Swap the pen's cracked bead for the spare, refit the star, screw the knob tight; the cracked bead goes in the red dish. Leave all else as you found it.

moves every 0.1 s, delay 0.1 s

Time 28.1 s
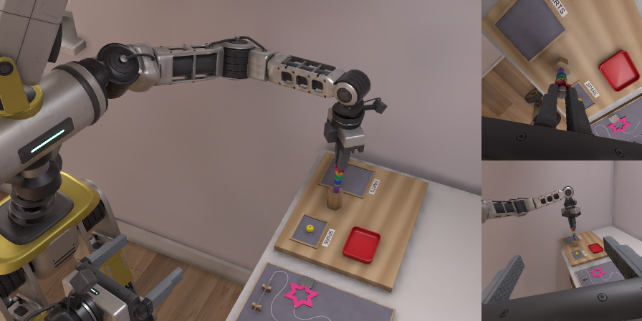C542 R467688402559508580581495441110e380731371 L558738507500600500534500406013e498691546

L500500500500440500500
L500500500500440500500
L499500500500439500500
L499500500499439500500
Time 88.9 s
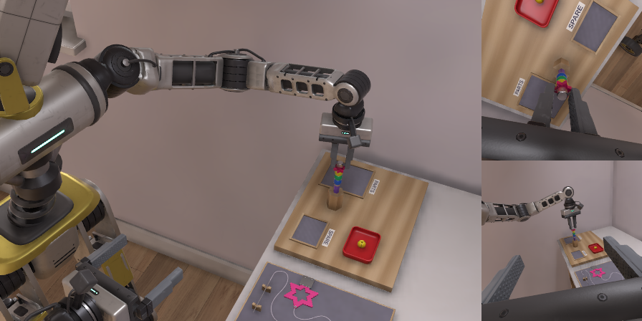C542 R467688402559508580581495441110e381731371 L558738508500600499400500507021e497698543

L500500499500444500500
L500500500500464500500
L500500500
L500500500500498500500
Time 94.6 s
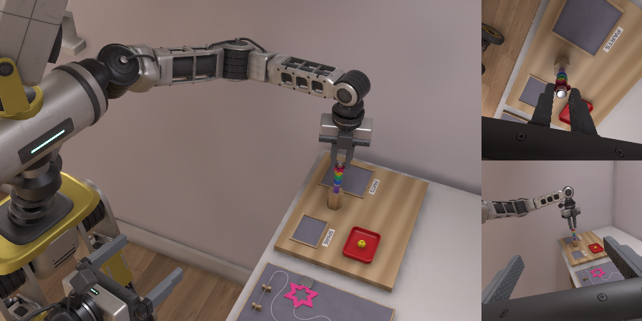C542 R467689402559508580581495441110e381731371 L558738507500600500600500496021e498692546

L500500499500440500500
L500500500500440500500
L500500500500440500500
L500500500500440500500
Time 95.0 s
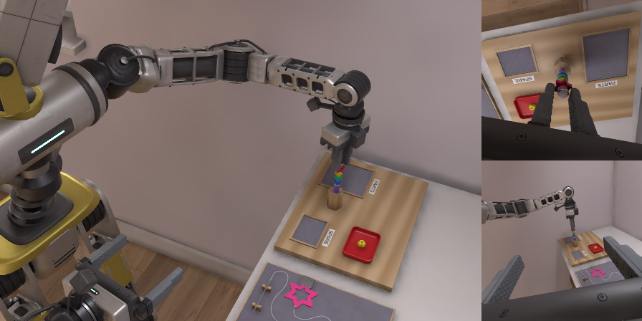C542 R467688402559508580581495441110e381731371 L558738507500600500566500575021e498693545

L500500500500439500500
L500500500500439500500
L500500500500440499500e499502500
L500500500500440499500
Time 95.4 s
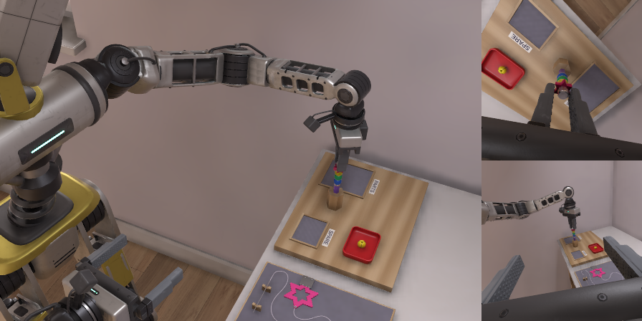C542 R467688402559508580581495441110e381731371 L558738507500600500483500599021e498695544

L500500501500440500500
L500500500500440500500
L500500500500440500500
L500500499500440500500e498504499
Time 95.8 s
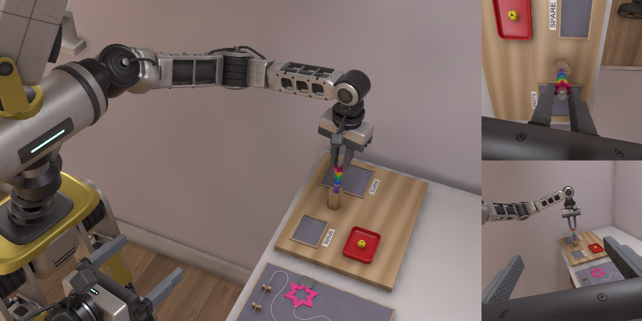C542 R467689402559508580581495441110e380731371 L558738508500600500413500549021e497697543

L500500500500440500500
L500500500500440499500
L500501500500444499500
L500500500500465500500
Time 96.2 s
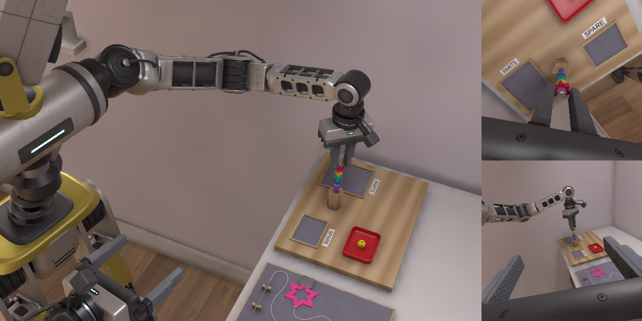C542 R467688402559508580581495441110e380731371 L558738507500600500407500463021e497699542

L500500500500487500500
hold
L500500500500500500500
L500500500500500500489
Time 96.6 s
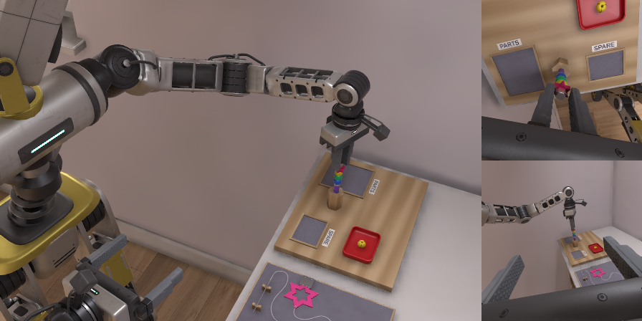C542 R467688402559508580581495441110e381731371 L558738507500600500423500436021e497700542

hold
hold
L500500500500500500496
L500500500500504500500
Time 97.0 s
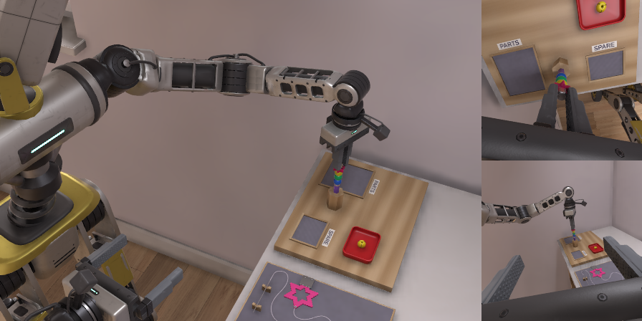C542 R467688402559508580581495441110e381731371 L558738507500600500423500436013e497700542

L500500500500525500500
L500500500500547500500
L500500500500558500500
L500500500500560500500
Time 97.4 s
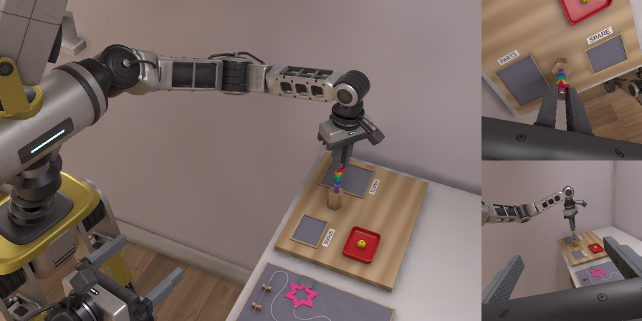C542 R467688402559508580581495441110e381731371 L558738507500600500406500467013e497699542

L500501500500560500500
L500501500500560500500
L501501501500560500500e502492503
L501501500500560501500
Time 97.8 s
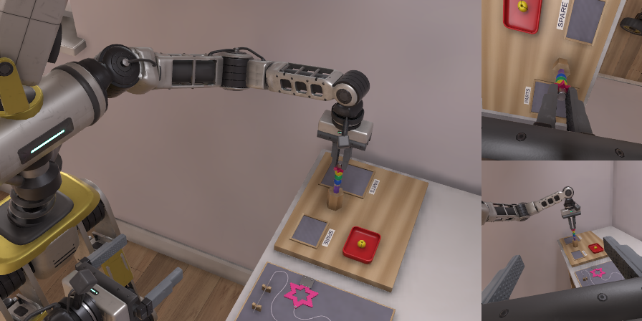C542 R466688402559508580581495441110e380731371 L558738507500600500415500552013e497697544

L500501500500560500500
L500501500500560500500
L500501500500560500500
L500501500500560500500
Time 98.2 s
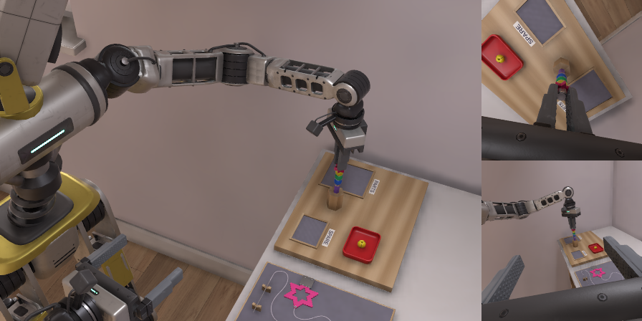C542 R467688402559508580581495441110e381731371 L558738508500600500486500599013e497695545

L500501500500561500500
L500500499500561500500
L501500499500560500500
L500500499500560500500
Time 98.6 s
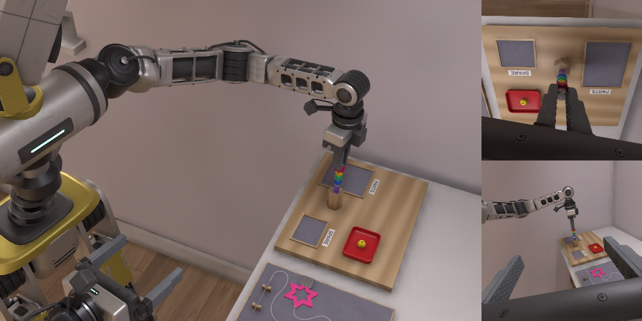C542 R467688402559508580581495441110e381731371 L558738508500600500569500573013e498693545

L500500500500560500500
L500500500500560500500
L500500500500560500500
L500500500500560500500
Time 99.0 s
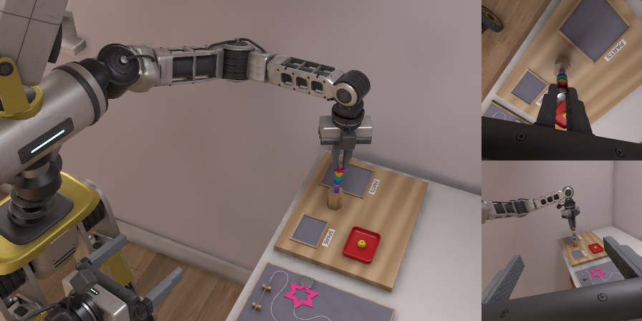C542 R467688402559508580581495441110e381731371 L558738508500600500600500493013e498692546

L500500500500560500500e501493502
L500500499500560500500
L500500500500560500500
L500500500500561500500
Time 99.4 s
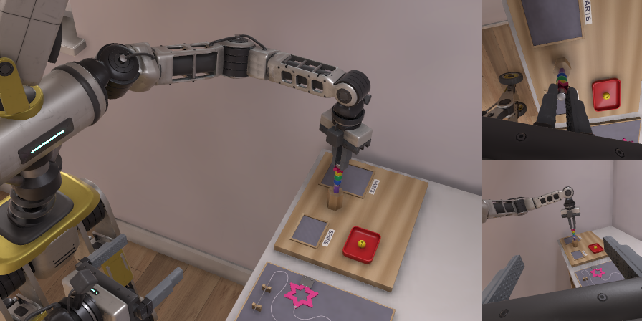C542 R467688402559508580581495441110e381731371 L558738508500600500558500418013e498690546

L500500500500561500500
L500500500500556500500
L500500500500535500500
L500500500499513500500
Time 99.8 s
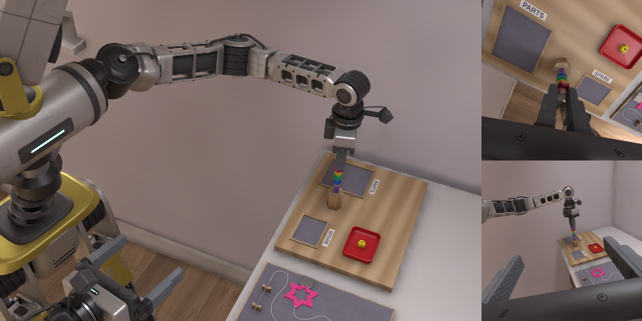C542 R467688402559508580581495441110e381731371 L558738508500600500475500403013e498689547

hold
hold
L500500499500500500510
L500500499500500500508
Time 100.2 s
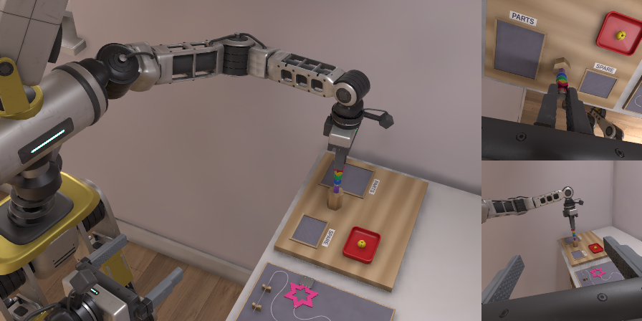C542 R467688402559508580581495441110e381731371 L558738508500600500464500407013e498689547

hold
hold
L500500500500496500500
L500500500500475500500
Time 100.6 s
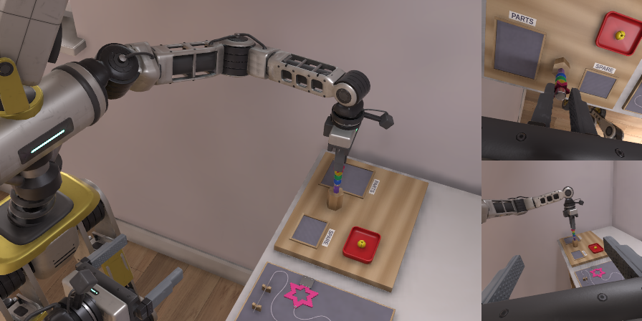C542 R467688402559508580581495441110e381731371 L558738507500600500463500407021e498689547

L500500500500453500500
L500500500500442500500
L500500500500440500500
L500500500500440500500
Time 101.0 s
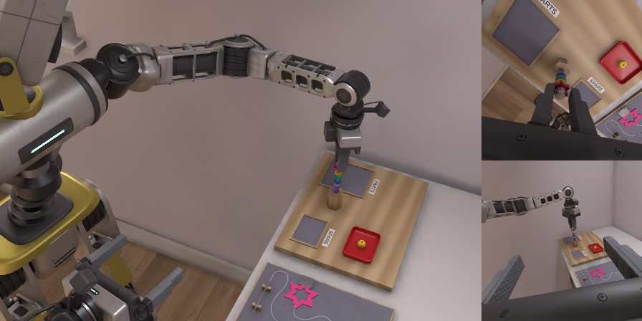C542 R467688402559508580581495441110e381731371 L558738507500600500520500402021e498690546

L500500500500440500500
L500500500500440500500
L500500500500440500500e500500500
L500500500500440500500
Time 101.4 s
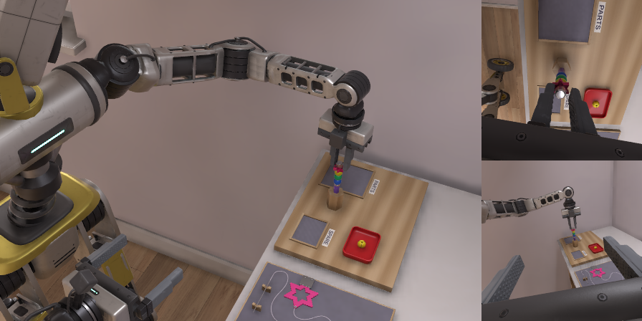C542 R467688402559508580581495441110e381731371 L558738507500600500589500453021e498692546

L500500500500440500500
L500500500500440500500
L500500500500440500500
L500500500500440500500
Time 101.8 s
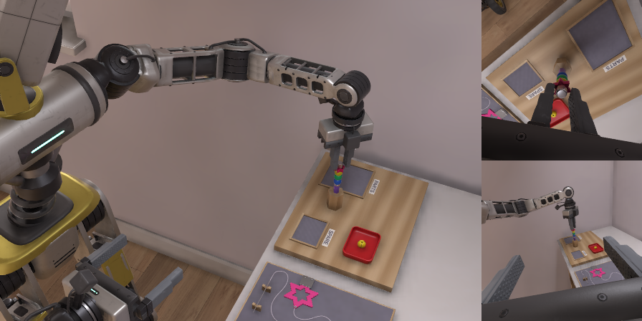C542 R467688402559508580581495441110e381731371 L558738507500600500592500539021e498692545

L500500500500440500500
L500500500500440500500
L500500500500440500500e499501500
L500501500500440500500
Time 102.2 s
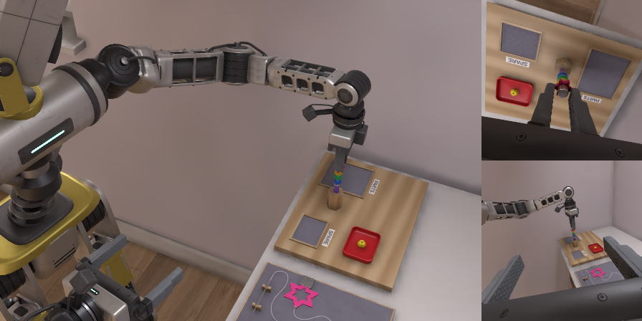C542 R467688402559508580581495441110e381731371 L558738507500600500528500596021e498694545

L500500500500439499500
L500500500500439500500
L500500500500440500500
L500500500500440500500
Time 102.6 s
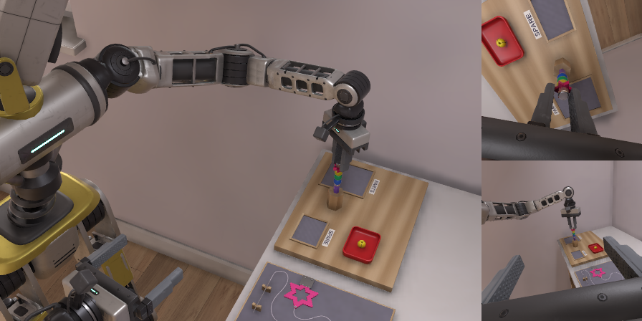C542 R467688402559508580581495441110e380731371 L558738507500600500442500582021e498696544

L500500500500440500500
L500500500500440500500e499503499
L500500500500440500500
L500500500500440499500
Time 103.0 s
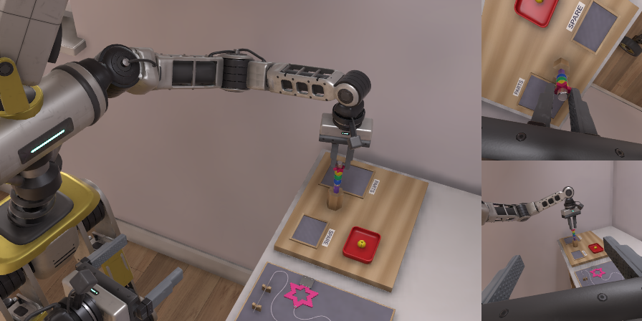C542 R467688402559508580581495441110e380731371 L558738507499600500400499507021e497698543

L500500500500444500500
L500500500500465500500
L500500500500487500500
hold
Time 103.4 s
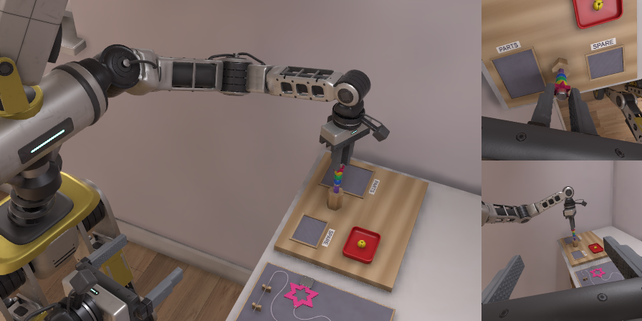C542 R467688402559508580581495441110e380731371 L558738508500600500422500438021e497700542

hold
L500500500500500500494
hold
L500500500500500500495
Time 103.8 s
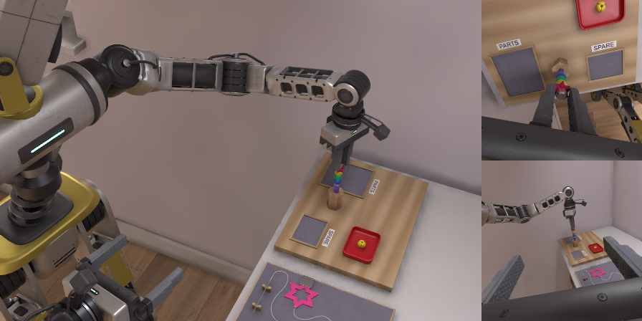C542 R467688402559508580581495441110e380731371 L558738507500600500423500436015e497700542

hold
L500500500500500500496
hold
L500500500500504500496
L500500500501525500504
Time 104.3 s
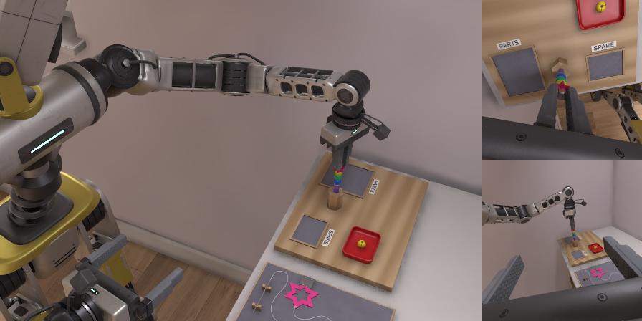C542 R467688402559508580581495441110e380731371 L558738507500600500423500436013e497700542

L500500500501547500500
L500500500500558500500
L500500500500560500500
L501501500500560500500
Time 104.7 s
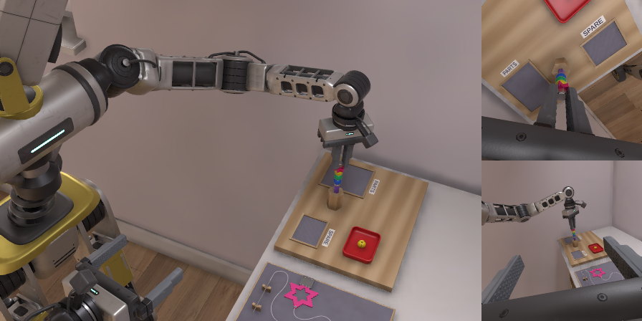C542 R467688402559508580581495441110e380731371 L558738507500600500401500488013e497699543

L501501500500560500500
L500501500500560500500
L500501500500560500500
L500500500500560500500e501492504
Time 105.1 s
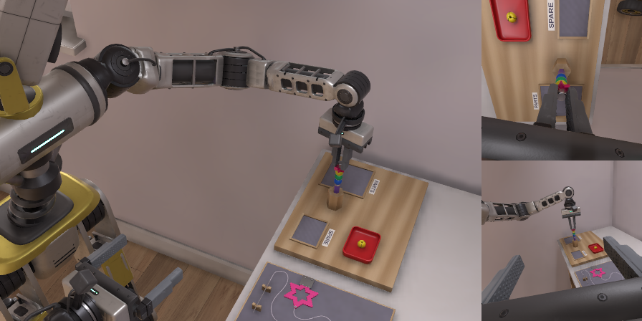C542 R467688402559508580581495441110e380731371 L558738507500600501428500570013e497696544

L501500500500560501500
L501501500500560501500
L500500499499560500500
L500500499499561500500
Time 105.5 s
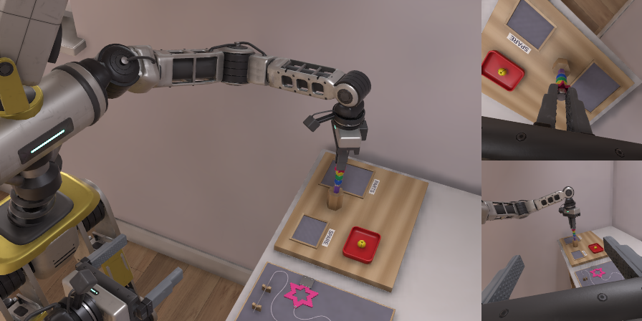C542 R467688402559508580581495441110e381731371 L558738508500600501508499600013e498694545

L500500500500561500500
L500500500500560500500
L500500499500560500500
L500500499500560500500
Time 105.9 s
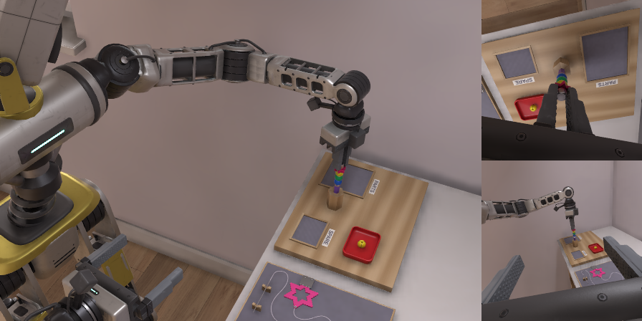C542 R467688402559508580581495441110e381731371 L558738508500600500583500556013e498693545

L500500499500560500500
L500500499500560500500
L500500499500561501500
L500500499500561501500
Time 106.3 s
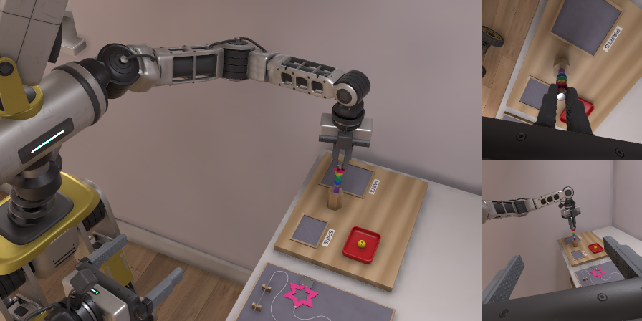C542 R467688402559508580581495441110e381731371 L559738508500600500596500472013e498692546

L499500499500561500500
L500500500500561500500
L500500500500560500500
L501500500500560500500e500494502
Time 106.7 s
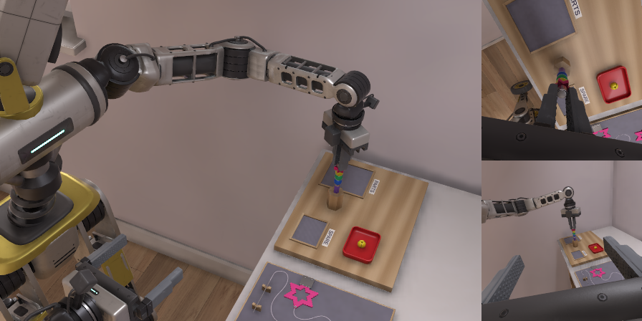C542 R467688402559508580581495441110e381731371 L558738507500600501538501407013e498691546

L501500500499557500500
L500500499499536500500
L500500499500514500500
hold
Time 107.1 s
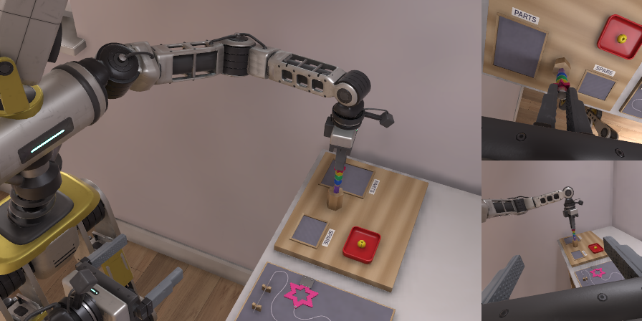C542 R467688402559508580581495441110e380731371 L558738508500600500466500406013e498689547

hold
L500500499500500500540
L500500499500500500540
L500500499500500500540
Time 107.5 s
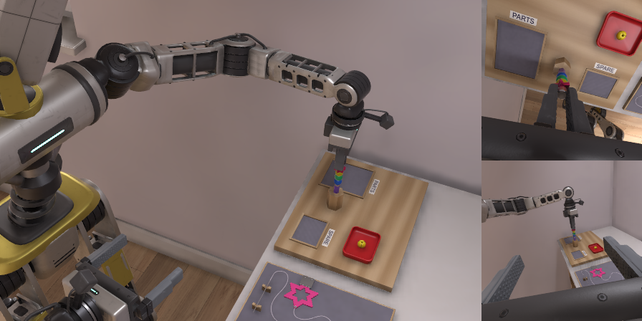C542 R467688402559508580581495441110e380731371 L558738508500600501464500407015e498689546

L500500501500500500524
hold
hold
L500499500
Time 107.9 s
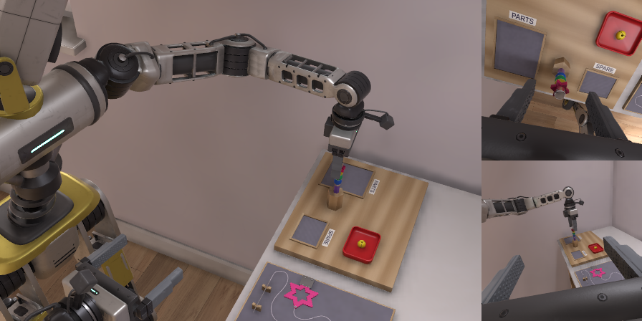C542 R467688402559508580581495441110e380731371 L558738507500600500463500407070e498689546

L500493500
L499484500500500499500
L491473500500500492500
L481466501500500484500
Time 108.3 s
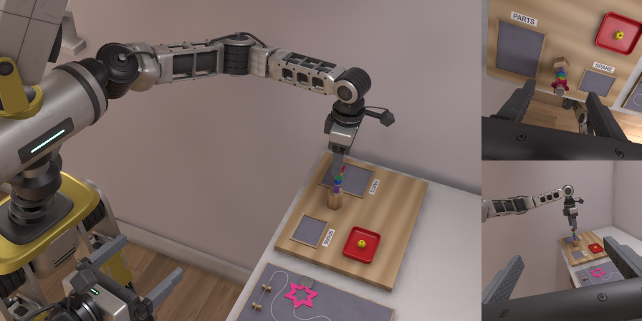C542 R467688402559508580581495441110e380731371 L558735507500600500463500407070e498688547

L472469502499500479500
L466476501499500477500
L464484500499500477500
L466490499499500478500
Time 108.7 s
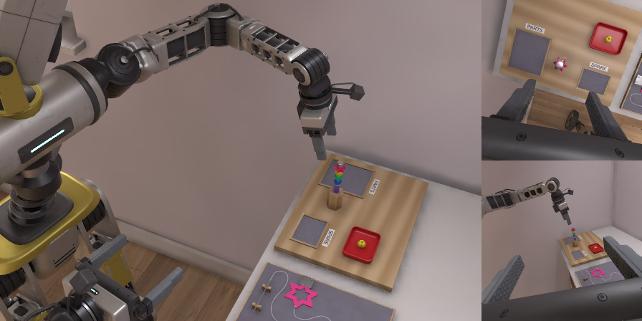C542 R467688402559508580581495441110e380731371 L548723508529596501465511407070e486675563

L473495499499500483500e473472516
L482498499500501489500
L491500500500501495500
L496501500500500498500
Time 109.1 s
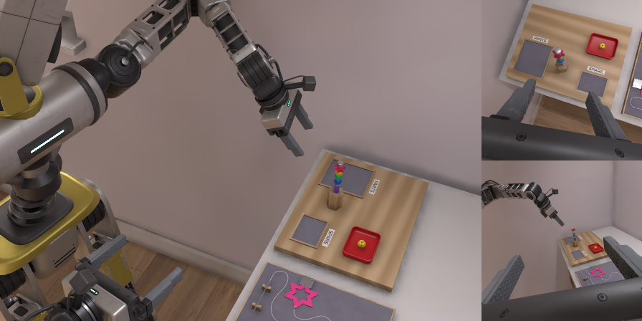C542 R467688402559508580581495441110e381731371 L536719507553585500469520407070e474662571

hold
L500500500
hold
hold
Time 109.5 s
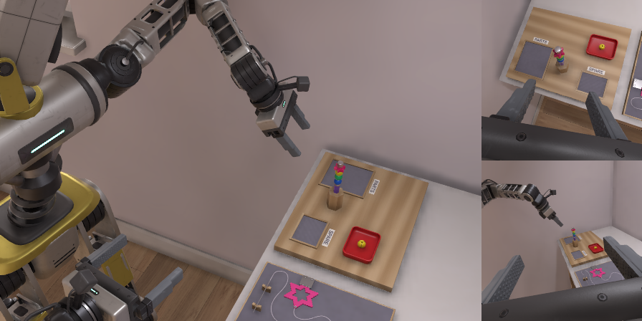C542 R467688402559508580581495441110e381731371 L535720507555584500470520407070e473662571

hold
hold
hold
hold
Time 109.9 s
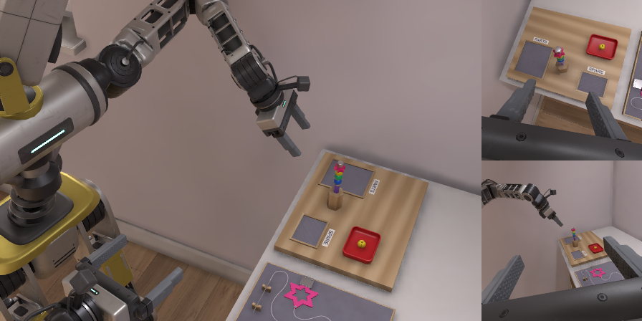C542 R467688402559508580581495441110e381731371 L535720507555584500470520407070e473662571

hold
hold
hold
hold
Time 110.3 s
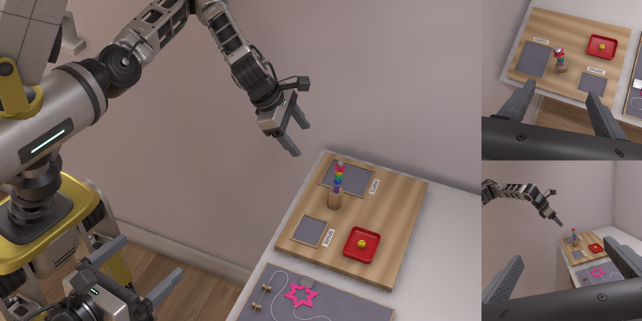C542 R467688402559508580581495441110e381731371 L535720508555584500470520407070e473662571

done
